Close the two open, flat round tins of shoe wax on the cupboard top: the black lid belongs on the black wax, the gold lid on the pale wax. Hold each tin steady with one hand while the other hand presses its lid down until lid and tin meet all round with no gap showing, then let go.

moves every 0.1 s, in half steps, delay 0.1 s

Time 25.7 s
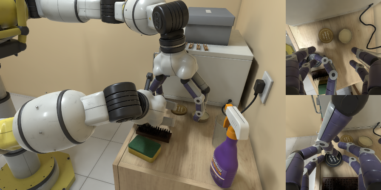C530 R518612415532559574592500460039t529465731i529529730m471546734r471452734e376590352 L539604408518598501583486445139t529583735i529418735m471417735r471582735e468529511

L500526500
L500542500
Ri500501500m500482496r500518496 L500548500
Rt500499500m500483496 L502550499
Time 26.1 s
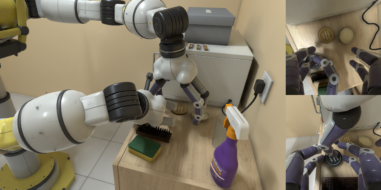C530 R517612415532559574592500460038t529466731i529529730m471547734r471453734e376590352 L539608408516599501583487445139t529583735i529418735m471418734r471582735e468531510

Rr500517496 L502562499
Ri500501500 L504562498
R501500502i500499500m500482496r500518496 L504558495m500494504
Rt500501500m500481496r500519496 Lm500491505
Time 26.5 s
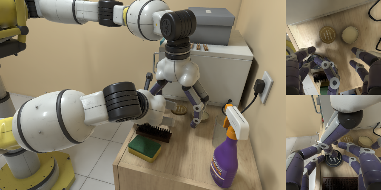C530 R517612415532559574592500460040t529465731i529530730m471547734r471453734e376590352 L538611409508600501582494444139t529583735i529418735m471424731r471582735e466532506

L506550495m500489506
R503500501 L510550497498492474500m500486506
Lm500484505
Ri500501500m500482496r500518496 L517554503m500483504
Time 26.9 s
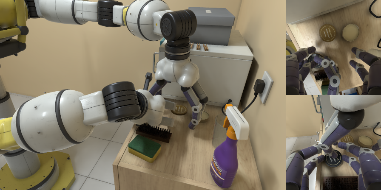C530 R517612415532559574592500460038t529466731i529529730m471546734r471452734e375590352 L536610407507600501581495442139t529583735i529418735m471425733r471582735e466532504

R505500502t500499500i500502500m500483496r500517496 L517552503m500481503
Rm500484496 L517528503m500479503
L514496502m500477502
Rt500496501i500505501m500489497r500513497 L512474501m500476501
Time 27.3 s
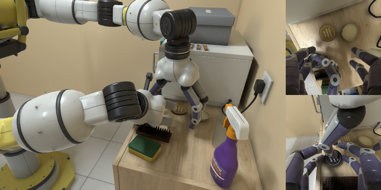C530 R517612415532559574592500460040t529465731i529530730m471546734r471452734e376590352 L537609407508600501582494443139t529583735i529418735m471422736r471582735e466532504

Rt500488502i500514503m500499499r500504499 L504458500m500482498
R501500502t500482503i500522504m500507501r500495500 L506438504m500501498
Rt500485502i500520503m500508501r500493500 L506432504m500512499
Rm500508501r500493500 L517434511m500514499
